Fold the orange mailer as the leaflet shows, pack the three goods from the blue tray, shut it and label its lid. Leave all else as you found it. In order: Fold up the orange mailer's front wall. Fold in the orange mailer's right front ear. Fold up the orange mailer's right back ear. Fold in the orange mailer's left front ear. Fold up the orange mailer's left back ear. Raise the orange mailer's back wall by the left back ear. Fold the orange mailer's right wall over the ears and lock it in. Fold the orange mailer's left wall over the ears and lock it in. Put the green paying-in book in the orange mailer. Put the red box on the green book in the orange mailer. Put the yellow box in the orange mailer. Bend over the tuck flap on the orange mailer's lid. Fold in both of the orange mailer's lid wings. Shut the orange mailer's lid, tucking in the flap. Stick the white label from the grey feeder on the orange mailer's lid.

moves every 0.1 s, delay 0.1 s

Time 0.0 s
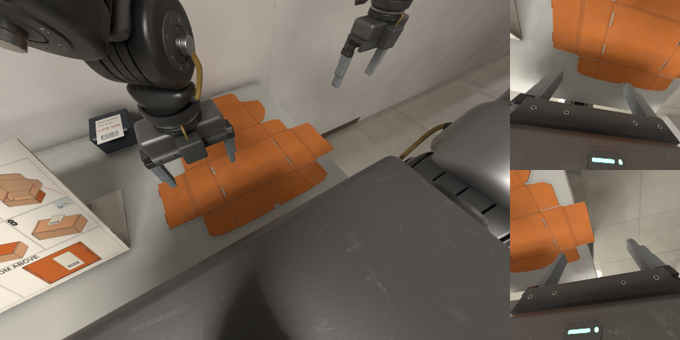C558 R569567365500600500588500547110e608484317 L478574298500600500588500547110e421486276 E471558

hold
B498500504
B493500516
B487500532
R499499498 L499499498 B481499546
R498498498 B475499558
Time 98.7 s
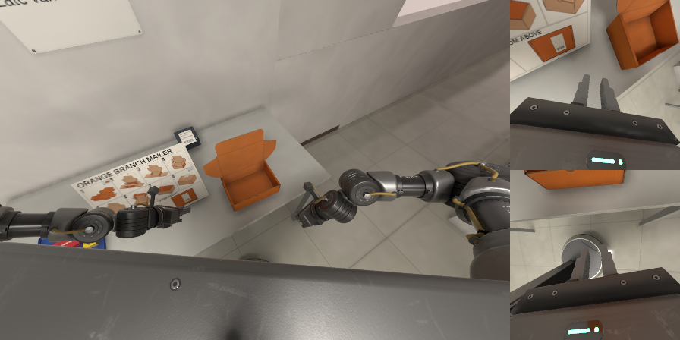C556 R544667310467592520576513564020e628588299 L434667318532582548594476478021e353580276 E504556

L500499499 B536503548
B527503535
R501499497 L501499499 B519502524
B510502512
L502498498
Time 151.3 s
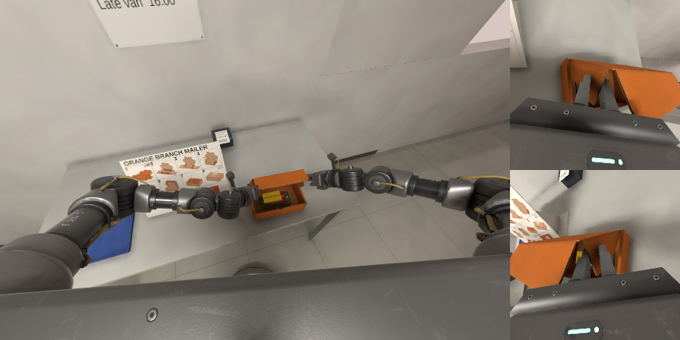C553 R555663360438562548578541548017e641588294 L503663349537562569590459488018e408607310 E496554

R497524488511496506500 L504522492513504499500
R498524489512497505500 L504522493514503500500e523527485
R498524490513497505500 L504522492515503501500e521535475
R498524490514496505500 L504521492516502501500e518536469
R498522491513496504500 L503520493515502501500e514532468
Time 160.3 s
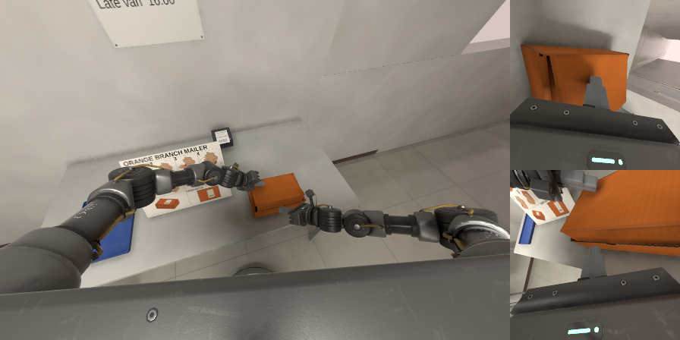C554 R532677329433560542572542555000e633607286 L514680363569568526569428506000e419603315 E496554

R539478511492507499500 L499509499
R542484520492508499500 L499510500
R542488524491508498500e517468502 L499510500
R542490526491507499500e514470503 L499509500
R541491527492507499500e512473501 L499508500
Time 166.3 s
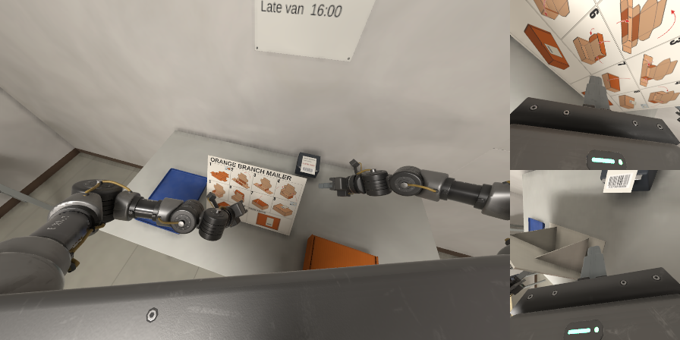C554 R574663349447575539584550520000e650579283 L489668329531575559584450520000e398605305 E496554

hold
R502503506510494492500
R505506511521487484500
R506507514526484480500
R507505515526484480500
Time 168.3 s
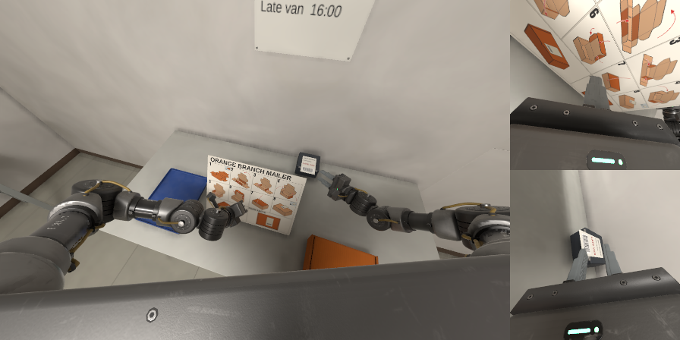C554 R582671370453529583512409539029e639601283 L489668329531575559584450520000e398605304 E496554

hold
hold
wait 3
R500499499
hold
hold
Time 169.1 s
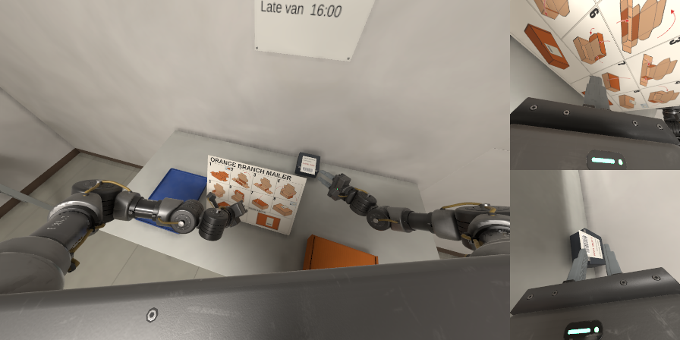C554 R582671370453529583512409539029e639601283 L489668329531575559584450520000e398605305 E496554

R500500500
hold
R499505502502500499500
R496515504506500498500
R494523506510500497500
R494527507512500496500
R494526511513500496500
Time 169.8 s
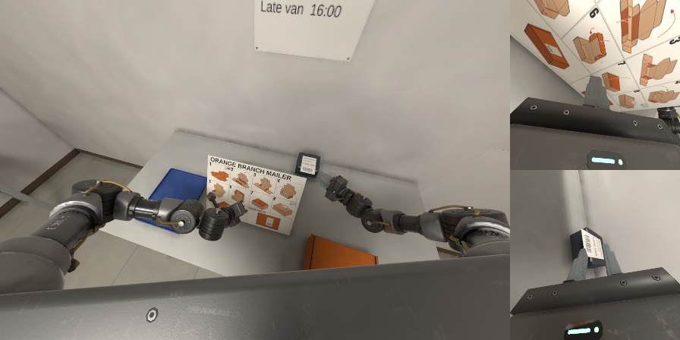C554 R581676371453524585510406532029e634607284 L489668329531575559584450520000e398605305 E496554

R493524514514500496500
R491518516511501497500
R490510516506501498500
R491503517
R492501517
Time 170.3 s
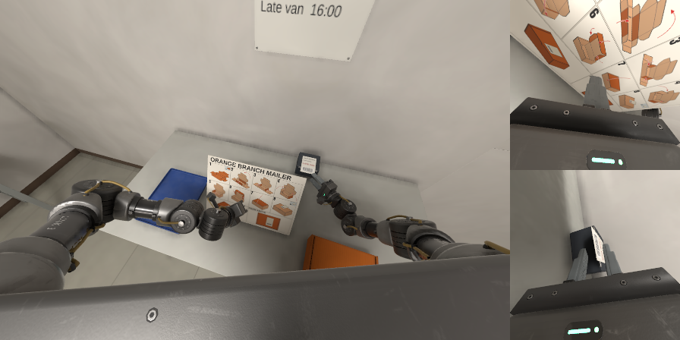C554 R577686378454510588504401514029e612625285 L489668329531575559584450520000e398605305 E496554

R493501515
R494501512
R496500508
hold
hold
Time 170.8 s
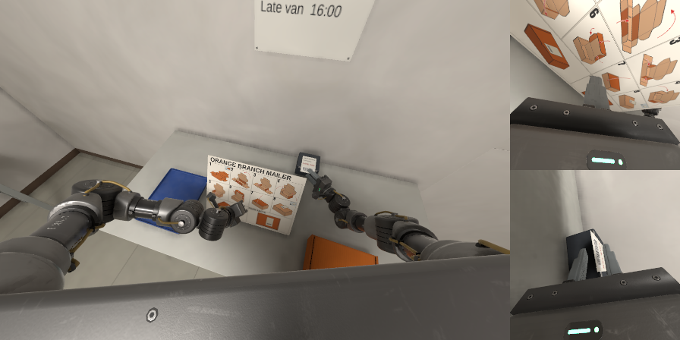C554 R574687385454510588504401513029e605627288 L489668329531575559584450520000e398605305 E496554

hold
R501500500500500500471
hold
hold
hold
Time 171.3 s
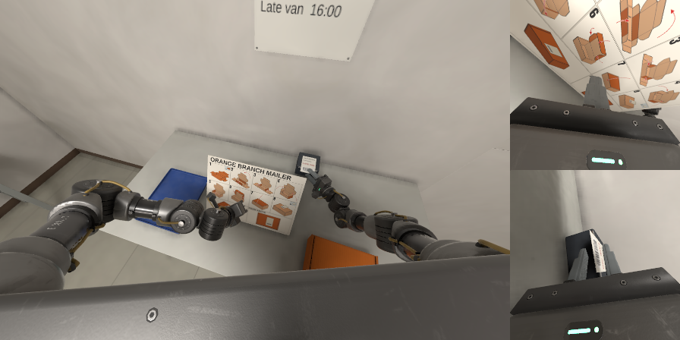C554 R574687385455510589504401513021e605627288 L489668329531575559584450520000e398605305 E496554

hold
hold
hold
hold
R499499500496500501500
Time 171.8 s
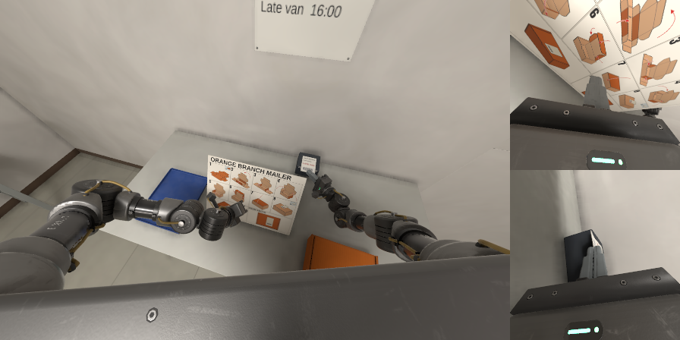C554 R574686386455509589504401512000e605627289 L489668329531575559584450520000e398605305 E496554

R500495500493500502500
R500491500492500503500e528478508
R500490500493500502500
R499489500493500502500
R499487499493499502500
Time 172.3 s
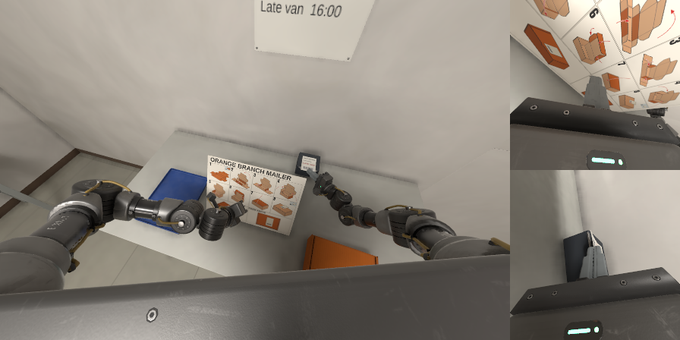C554 R574683385455516588507403522000e614620291 L489668329531575559584450520000e398605304 E496554

R500478499494499502500
R500470499496499501500
R500465500497500501500
R500464500497500501500
R500469500
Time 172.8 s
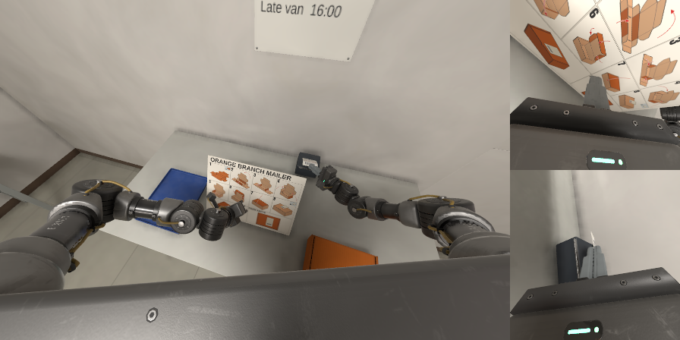C554 R574672385454523586509405531000e628607292 L489668329531575559584450520000e398605305 E496554

R499477500499499501500
R499489500
R500496501
hold
hold
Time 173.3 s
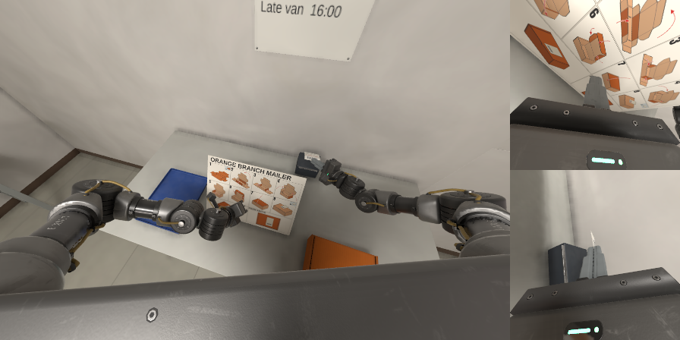C554 R574662385453525585510406533000e634600292 L489668329531575559584450520000e398605305 E496554

hold
R501499487e506496496
R503499471e513494488
R507499453500501500500e519493478
R508498441500501500500
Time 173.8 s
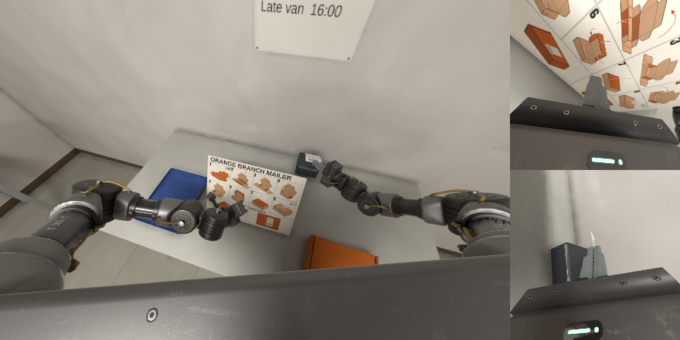C554 R574662380453525585510406533000e636599290 L489668328531575559584450520000e398605304 E496554

R508498435500501500500
R508498434
R508498434
R508499435500501500500
R508499435e510498472
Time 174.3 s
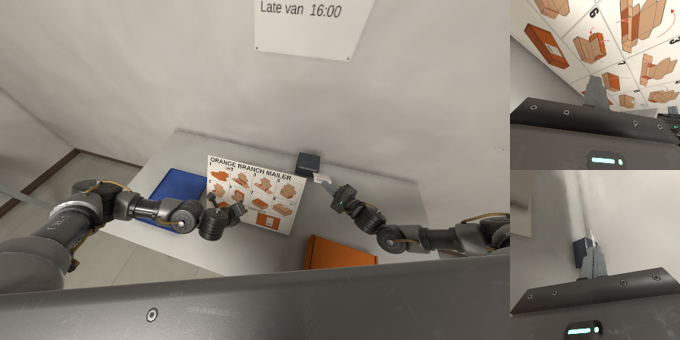C554 R578661348455525585510406533000e646596274 L489668329531575559584450520000e398605305 E496554

R508498434e508499474
R508498434e506500473
R508498433
R508498433501501500500e504503463
R508499433e504503455
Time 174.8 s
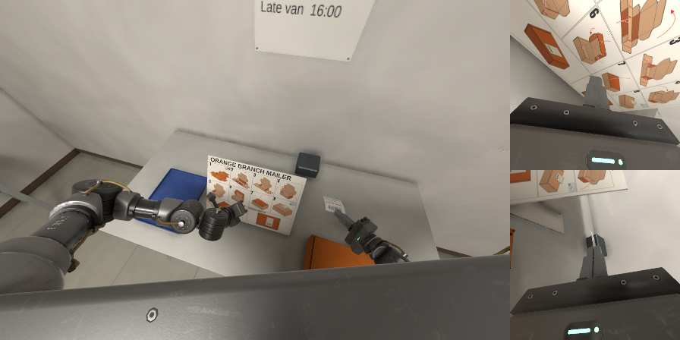C554 R582660315456526586510406533000e651595259 L489668329531575559584450520000e398605305 E496554

R508499433e503501451
R508498433e501498450
R508498434501501501500e499496449
R508500437e496496449
R506504448500501500500e494497456
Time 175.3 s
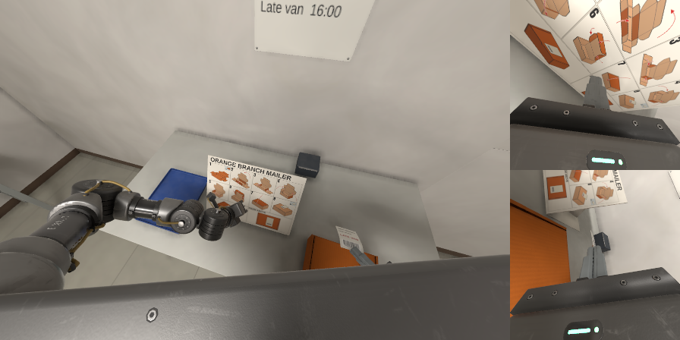C554 R586659281457525587511406532000e652594235 L489668329531575559584450520000e398605305 E496554

R504507463e493499467
R502506481e495501481
hold
R500501500
hold
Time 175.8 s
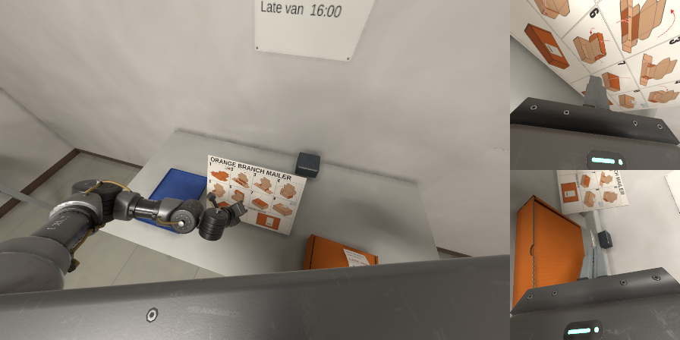C554 R588661265458525587511406532000e649593221 L489668329531575559584450520000e398605305 E496554

hold
R501507501e497502496
R501514502e494505491
R501519501e492507487
R501520500e491509487
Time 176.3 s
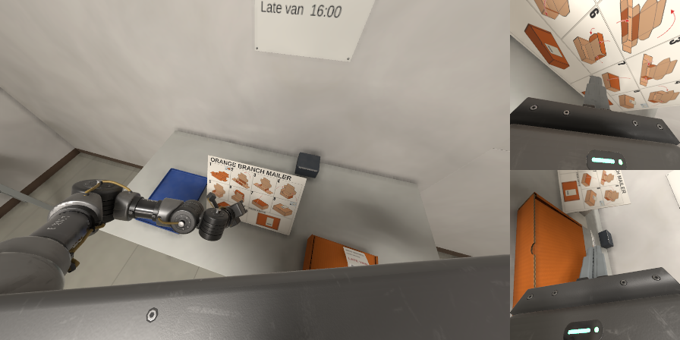C554 R589664265457525587512406532000e648595219 L489668329531575559584450520000e398605305 E496554

R501518500e492509490
R500515499
R498513497501500499500
R498511496503500499500
R498510495503500499500
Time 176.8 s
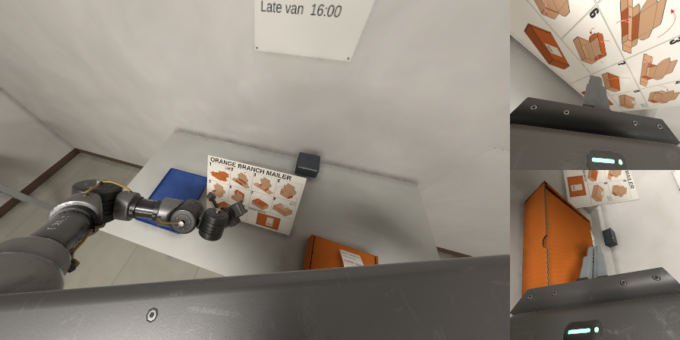C554 R589672265457524587511406532000e644599214 L489668329531575559584450520000e398605305 E496554

R498511495503500499500
R498511495503500498500e487510487
R498512496503500498500e486510486
R499512496503500499500
R499511497503500499512
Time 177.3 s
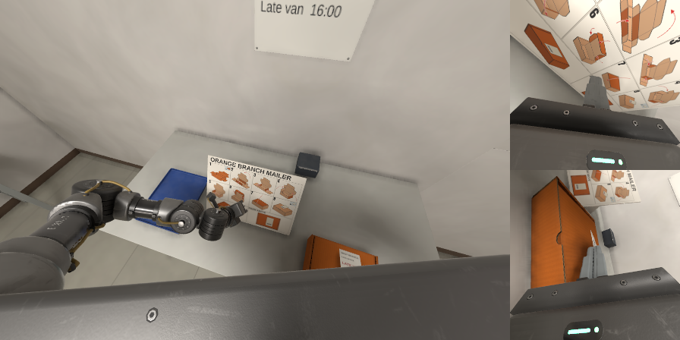C554 R588678262458520588509404526000e637605209 L489668329531575559584450520000e398605305 E496554

R500507498502500499500
hold
hold
hold
R499500500
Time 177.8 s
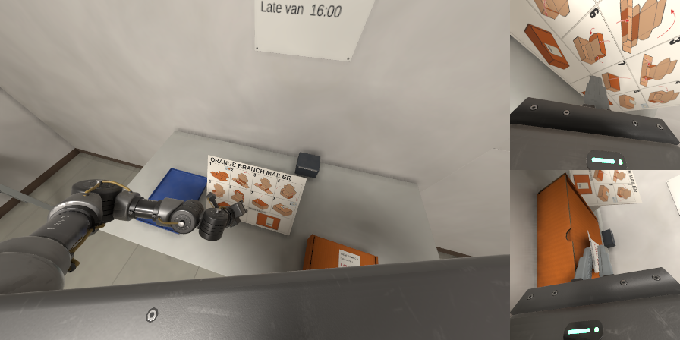C554 R588681261458518589508403523012e634608207 L489668329531575559584450520000e398605305 E496554

hold
hold
R500500499
R503499493499500501500
R506498486497500501500e502491491
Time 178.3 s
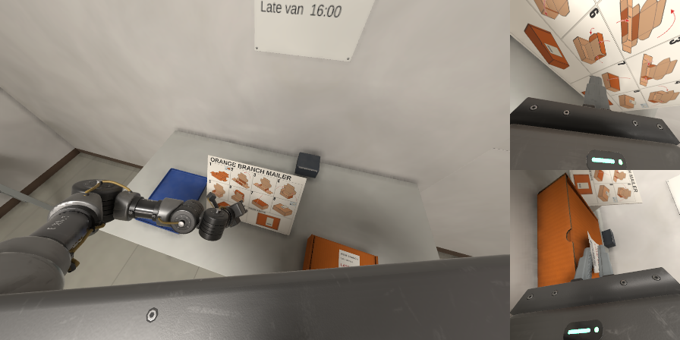C554 R588681261458518589508403523012e634608207 L489668329531575559584450520000e398605305 E496554

R508498482495500502500e503487487
R507498483495500501488
R502497492492499494500
R496495501489498487500
R493495507487497484500
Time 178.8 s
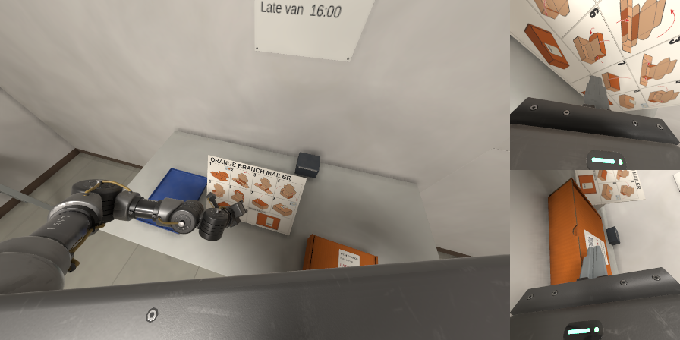C554 R590680255458526587507405531000e637602204 L489668329531575559584450520000e398605305 E496554

R492495507487497484500
R493495506487496484500
R494496506486496484500
R499505513480497484500
R504514518475499486500
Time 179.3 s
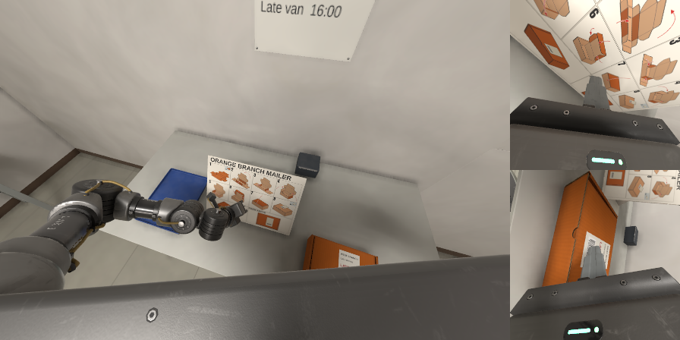C554 R587678258465557575479418552000e649591215 L489668329531575559584450520000e398605305 E496554

R505517515481500491500
R503514506
R501510499
hold
R500497499
